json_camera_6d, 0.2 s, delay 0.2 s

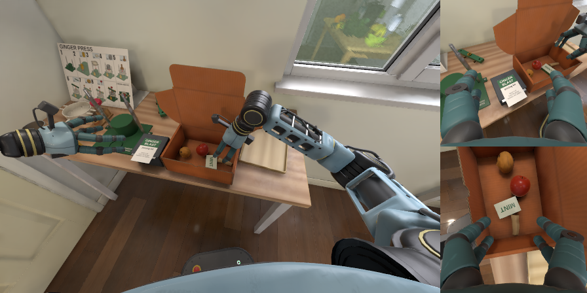R 18 6 560, -32 44 84, 39 -74 54, 72, tips 19 -44 131, 19 44 131, -19 43 131, -19 -44 131. L -329 -40 453, 55 -21 81, 77 50 -39, 112, tips 19 66 131, 19 -66 131, -19 -66 131, -19 66 131. Base. Camera 567, 0 -62 -78
{"right": {"position": [0.018, 0.006, 0.560], "rotation": [-0.863, -0.500, -0.066, 0.390, -0.744, 0.543], "gripper": 0.072, "thumb": [0.019, -0.044, 0.131], "index": [0.019, 0.044, 0.131], "middle": [-0.019, 0.043, 0.131], "ring": [-0.019, -0.044, 0.131]}, "left": {"position": [-0.329, -0.040, 0.453], "rotation": [0.322, -0.839, -0.438, 0.771, 0.501, -0.394], "gripper": 0.112, "thumb": [0.019, 0.066, 0.131], "index": [0.019, -0.066, 0.131], "middle": [-0.019, -0.066, 0.131], "ring": [-0.019, 0.066, 0.131]}, "base": [0.000, 0.000, 0.000]}

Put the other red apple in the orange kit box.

{"right": {"position": [0.128, -0.008, 0.539], "rotation": [-0.697, -0.715, -0.054, 0.637, -0.651, 0.413], "gripper": 0.071, "thumb": [0.019, -0.044, 0.131], "index": [0.019, 0.044, 0.131], "middle": [-0.019, 0.043, 0.131], "ring": [-0.019, -0.044, 0.131]}, "left": {"position": [-0.328, -0.040, 0.452], "rotation": [0.323, -0.839, -0.437, 0.771, 0.501, -0.393], "gripper": 0.112, "thumb": [0.019, 0.066, 0.131], "index": [0.019, -0.066, 0.131], "middle": [-0.019, -0.066, 0.131], "ring": [-0.019, 0.066, 0.131]}, "base": [0.000, 0.000, 0.000]}
